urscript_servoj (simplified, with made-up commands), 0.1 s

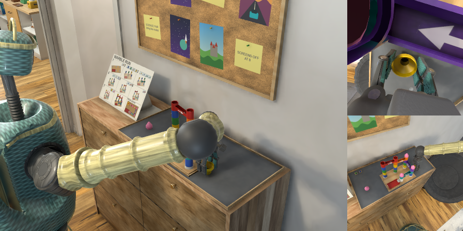R joints 134 52 34 112 -72 -64 -46, 690 -346 48, 0 0 -100, 100 -3 0, 55. Torso joints 670. Base. Camera -244 -1204 1026, 57 66 -49, 75 -67 -3
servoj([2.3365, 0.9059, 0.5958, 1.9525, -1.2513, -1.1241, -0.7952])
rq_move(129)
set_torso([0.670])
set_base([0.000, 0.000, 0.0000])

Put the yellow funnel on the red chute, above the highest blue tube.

servoj([2.3631, 0.9068, 0.5972, 1.9529, -1.2326, -1.1463, -0.8027])
rq_move(151)
set_base([0.000, 0.000, 0.0002])
